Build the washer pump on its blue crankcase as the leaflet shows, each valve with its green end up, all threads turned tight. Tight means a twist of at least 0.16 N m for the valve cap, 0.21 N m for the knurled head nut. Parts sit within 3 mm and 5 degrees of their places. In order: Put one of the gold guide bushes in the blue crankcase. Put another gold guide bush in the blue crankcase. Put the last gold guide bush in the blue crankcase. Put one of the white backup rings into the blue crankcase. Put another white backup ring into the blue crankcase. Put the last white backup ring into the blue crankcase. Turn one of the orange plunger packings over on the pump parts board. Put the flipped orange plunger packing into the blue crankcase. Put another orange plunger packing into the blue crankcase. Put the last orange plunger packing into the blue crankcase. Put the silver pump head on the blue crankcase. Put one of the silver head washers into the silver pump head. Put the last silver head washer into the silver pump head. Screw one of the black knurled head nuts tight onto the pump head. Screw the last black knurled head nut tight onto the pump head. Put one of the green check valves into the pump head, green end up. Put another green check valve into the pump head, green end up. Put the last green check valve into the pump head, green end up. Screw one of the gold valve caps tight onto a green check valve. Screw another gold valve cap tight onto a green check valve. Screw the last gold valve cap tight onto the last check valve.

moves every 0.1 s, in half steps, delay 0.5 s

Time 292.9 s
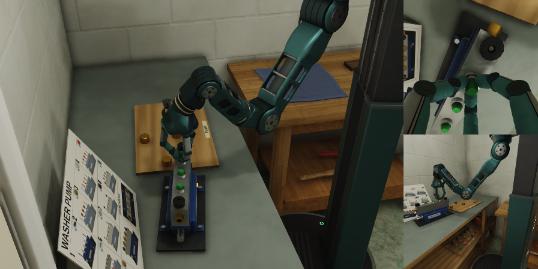C535 R483694500500600500600500492012t500486652i514508651m489506652e541680527

R501502502t500506497i491495496m508496496
Rt500502499i497498499m503499499
R500502500t500499500i501500500m499500500
R500498500t500499500i501501500m499501500
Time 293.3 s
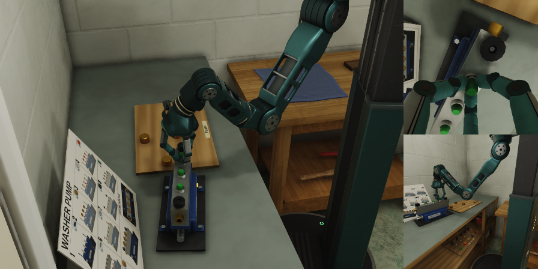C535 R483694500500600500600500492012t500486652i514508651m489506652e541680527

R498490501t500498500i501501500m498501500
R500474503t500498500i502501500
R500462503m499501500
R501472502i500500499m499501499
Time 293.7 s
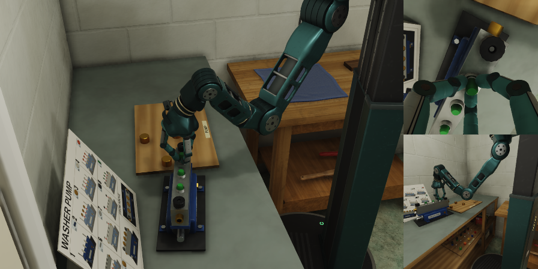C535 R483695500500600500600500492014t500485652i515509652m488507652e542680527

Rt500499500i499500500m497502500
Rt500498500
hold
Rt500503500i499499500m502499500
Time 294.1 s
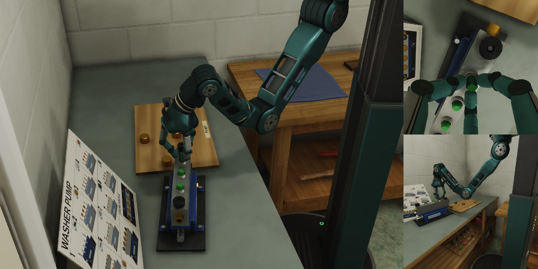C535 R483690500500600500600500492018t500483652i517510652m486508653e540678526

Rt500505500i497498500m504498500
Rm504497500
Rt500505500i497498500m504497500
Rt500504500i496498500m505497500
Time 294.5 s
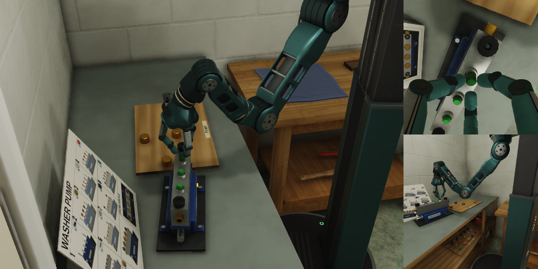C535 R483689500500600500600500492021t500481652i516509652m484509652e539678526

Rt500505500m505497500
Rt500505500i496498500m505497500
Rt500505500i496498500m505497500
Rt500504500i496498500
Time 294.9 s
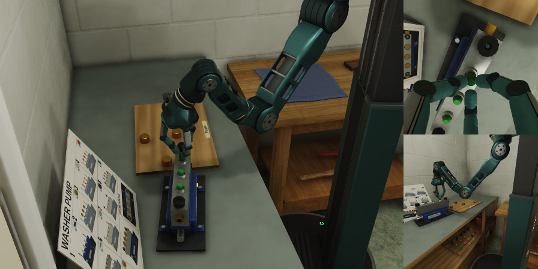C535 R483689500500600500600500492012t500487652i514508652m488507653e539678526

Ri496498500m504498499
Rt500503499i496497500
R500506500t500504498i497498498m505497497
R500514500t500506497i495497497m508495496
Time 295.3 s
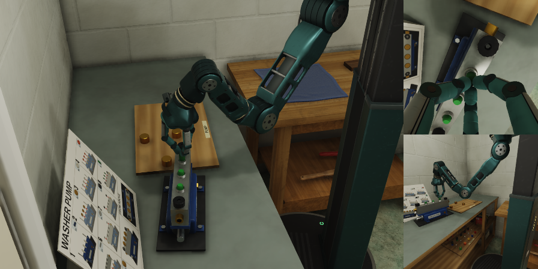C535 R483689500500600500600500492002t500492653i510505652m492504653e539678526

R500520500
R500522500t500508496i492496495m511494494
R498522501
R498520501
R500518503
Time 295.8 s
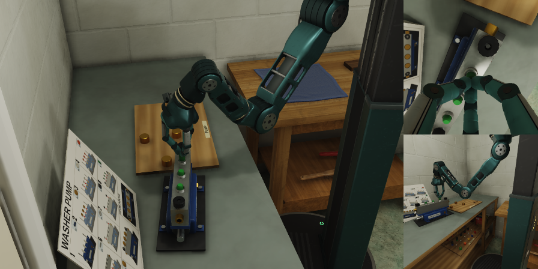C535 R483689500500600500600500492000t500493653i508505653m493504654e540678526

hold
R498518501
hold
R498516501t500507497m510494495
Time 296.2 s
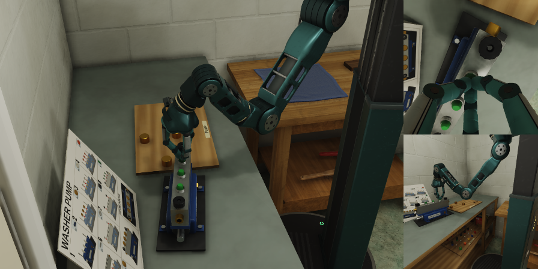C535 R483692500499600500600501492000t500493653i508504652m494504654e541679527

R498506501t500498499i500500499m501499498
R500494503t500482500i514508500m486508499
R496482508502504499500t500477500i523513501m476514499
R492472516500510500500t500474500i522513501m476514500
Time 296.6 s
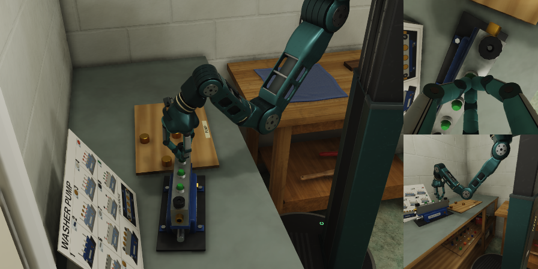C535 R483692500499600499600501492000t500493653i508504652m494504654e541679527

R489476531500520500500
R485488542500530500500m493504500
R482500548500534500500
R478508550500534500500
R480512549500534500500
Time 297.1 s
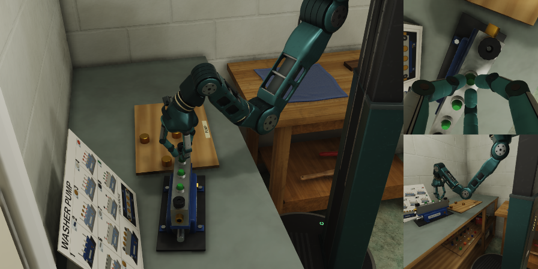C535 R482690501500600500599500490034t500475653i522513653m479512653e539678526

R480514549500536500500
R481516551500536500500
R481518551502534499500
R480524549502534499500
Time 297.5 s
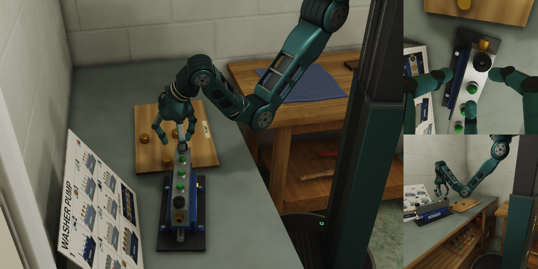C535 R479688511500600500595500468057t500463653i532518653m468518653e536677529

R478528550501536502500
R480536549501536502500
R482546548500534500500
R484564538500526500500
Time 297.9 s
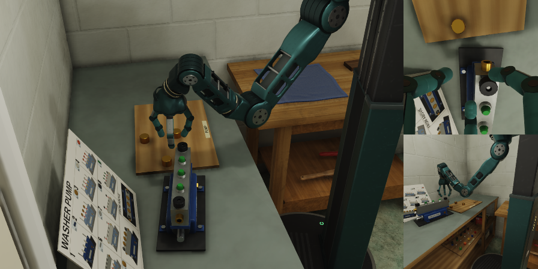C535 R475691522500600499583500444057t500463653i532518653m468518653e534677534

R488578527501518502500
R496576514500510500500
R500562503
R500542500
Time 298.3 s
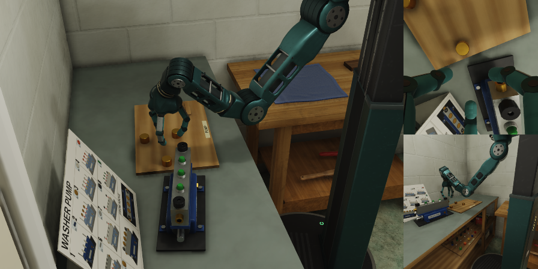C535 R470698532500600500565500424057t500463653i532518653m468518653e533678539

R502528499
hold
R500504500
hold
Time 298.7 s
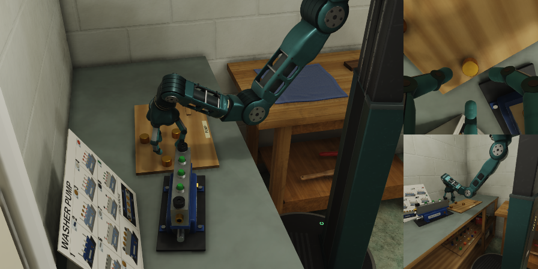C535 R468714537501600500556499417057t500463653i532518653m468518653e536681542

hold
R500512500t500503500i497498500m503498500
R500528500t500505500i495497500m505497500
R501534502t500505500
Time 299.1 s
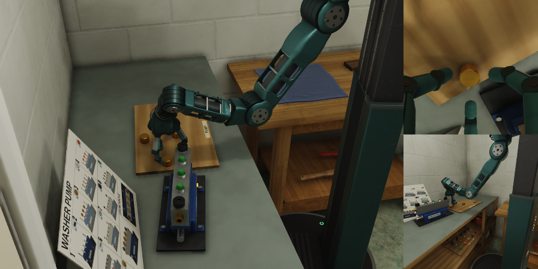C535 R468719537500600500556500417057t500463653i532518653m468518653e538682542

R500530500t500505500i495497500m505497500
R500520500t500505500i495497500m505497500
R500512500t500505500i495497500m505497500
R500506500t500505500i495497500m505497500
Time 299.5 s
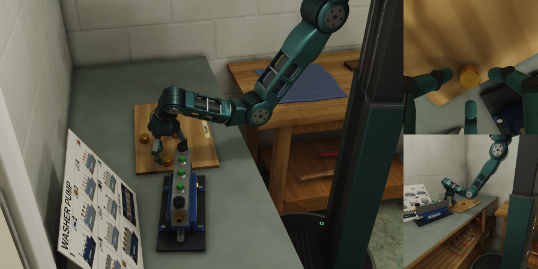C535 R468722537500600500556500417052t500465653i530517653m470517653e538683542

Rt500505500i495497500m505497500
R500500500t500505500i495497500m505497500
Rt500505500i495497500m505497500
Rt500503499i496498498m504498498
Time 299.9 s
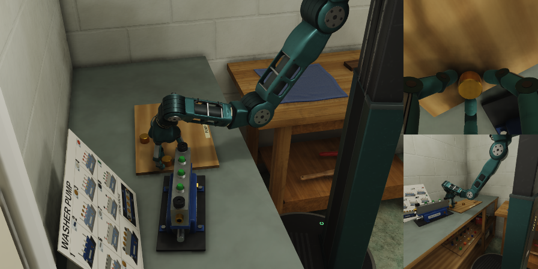C535 R468727537500600500556500417039t500472653i524514653m476514653e539684543

Rt500508497i490494495m510494495
Rt500512494i484491491m516491491
Rt500514494i483490491m517490491
Rm516491491
Rt500513494
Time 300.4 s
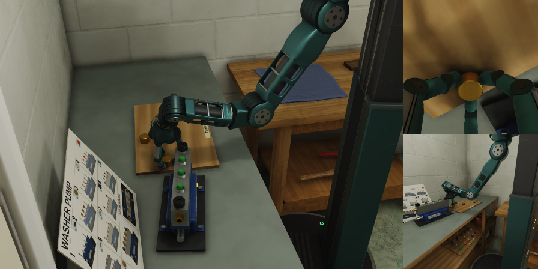C535 R468727537500600500556500417030t500476653i520511654m480511654e539684543

R500498500
R500484500m515491492
R500464500
R500436500
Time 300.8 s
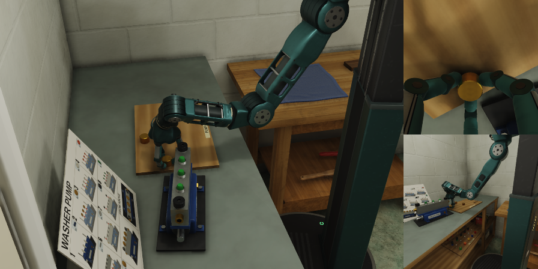C535 R468727537500600500556500417028t500477653i519511652m482511652e539684543

R500414500
R500398500501500502500
R500392497501498504500
R506400482497492510500
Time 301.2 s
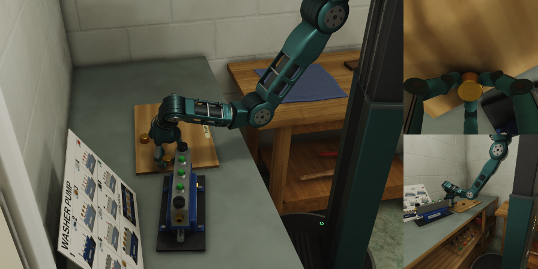C535 R468725537500600500556500417027t500477652i519511652m482510652e539683543

R511414463497484512500
R516440439499474508500
R516462424501466504500
R517480418503462498500
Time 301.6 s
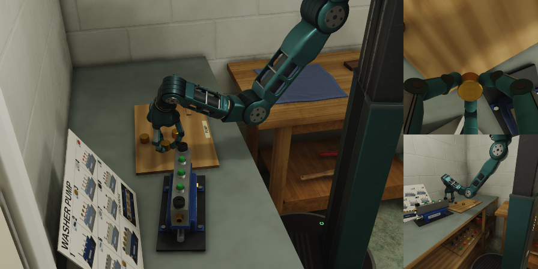C535 R468706537499600500556501417027t500477652i519511652m482510652e533679540

R517492418504462492500
R517498418504464489500
R518498420503464490500
R518500420502462493500
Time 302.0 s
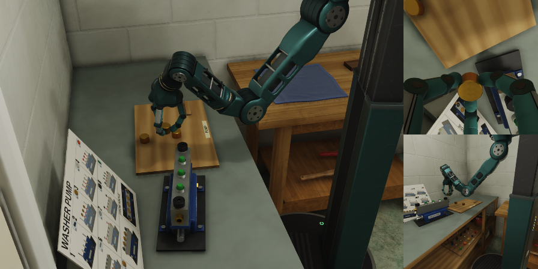C535 R471689527492600498568504426027t500477652i519511652m482510652e533676534

R518500417500462497500
R520500415500462500500
R520502415500462500500
R518502420499464498500
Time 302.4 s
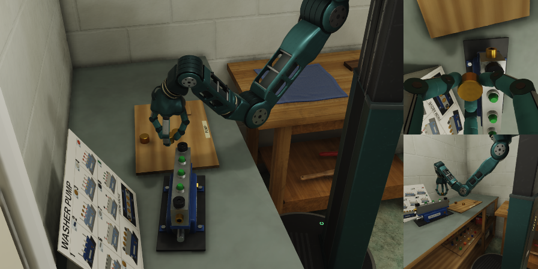C535 R475688509498600500586502448027t500477652i519511652m482510652e534673525

R517504425497466500500i484489491m514491493
R513506436498470501500i484489491m514491493
R510506449498476501500i484489491m514491493
R507508464498484501500i485489491m515491492
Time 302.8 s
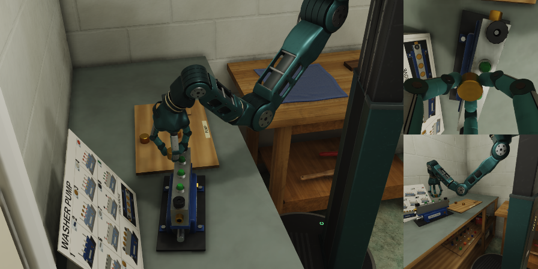C535 R479688491500600501597500475027t500477652i519511652m482510652e537671518

R505510478500490500500i485489491
R503506490i485489492
Rt500514494i485489492
R501498502497500500500i485489492m514491493
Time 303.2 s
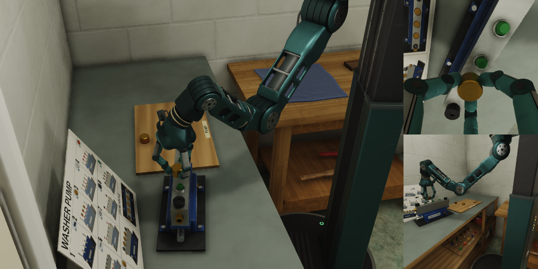C535 R482689476500600501600500499027t500477652i519511652m482511652e539669513

Ri485489492m514491493
Ri485489492m514491493
R500502500i485489492m514491493
R498508501i485489492m515491493
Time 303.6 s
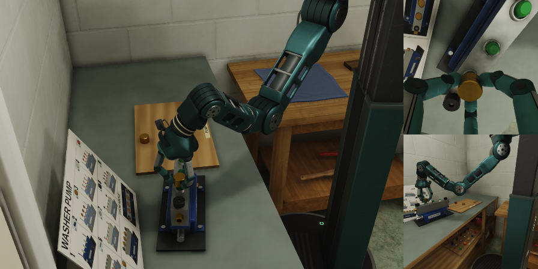C535 R483691471500600501600500506027t500477652i519511652m482511652e540669512

R500514503i485489492
R500514503i485489492m515490492
R500514500i485489492m515490492
R500512500i485489492m515490492
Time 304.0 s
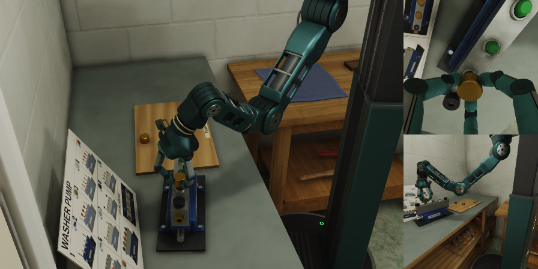C535 R483690471500600499600500506027t500477652i519511652m482511652e540669512

R500510500i485489492m515490492
Ri486489492m515490492
Ri486489492m515490492
Ri486489492m515490492
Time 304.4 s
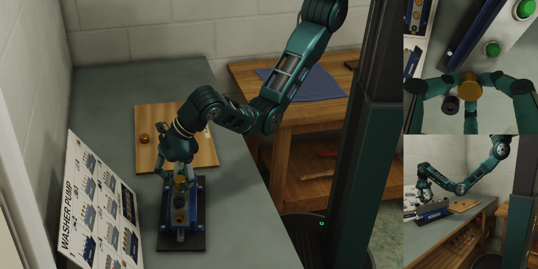C535 R483693472500600499600500506027t500477652i519511652m482511652e540670513

Ri486489492m515490492
R501500504t500510495i489492494m512492494
R511492524t500504499i496497499m504497499
R514486540t500499500i501500500m499500500
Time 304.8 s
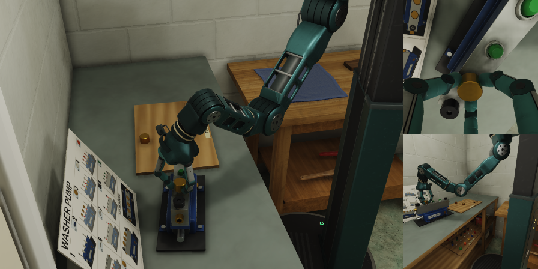C535 R483695471500600499600500506027t500477652i518511652m481511652e541671513

R478486515i504502501
R447492475t500500499i506503501m502499498
R484494451t500499500
R544500455t500500499m508496497
R552502507t500501500
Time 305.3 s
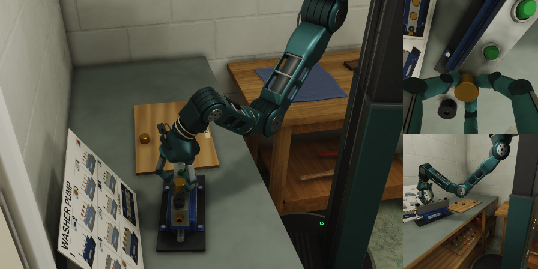C535 R484694475500600499600500506030t500474653i515508651m477513654e541673515

R517498560i493496498m501499500
R465500540
R441500483502500499500t500508498i499499500
R483500452t500502499
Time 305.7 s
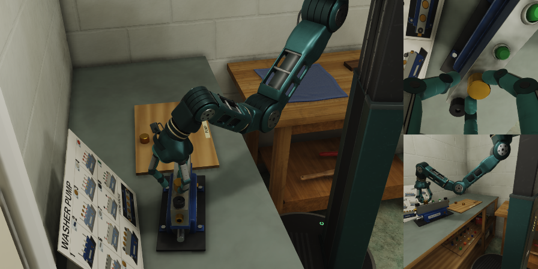C535 R483693469501600500600499506038t500475652i527515654m478513653e540668511

R544504455m508495497
R553502506t500499500
R517498560i492496498m501499500
R467500542i497498499
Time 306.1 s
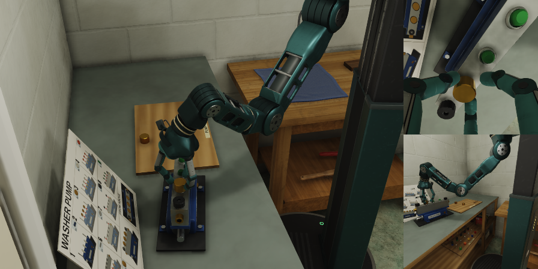C535 R480692473500600500600500506037t500475652i520512652m472516654e538668513

R441500483t500508498
R482500451t500502500
R542504454m508495497
R552502507i497498499
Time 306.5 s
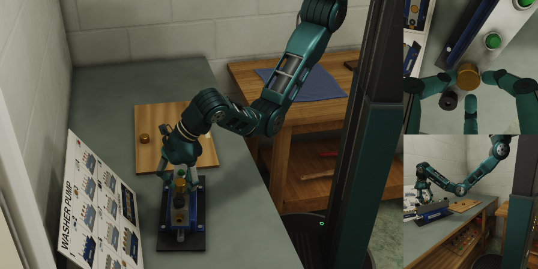C535 R485693475500600500600500506035t500472653i520512652m478513653e542672514

R517496560i493496498m501499500
R467500542
R440500482t500508497m499500500
R480500449t500502499
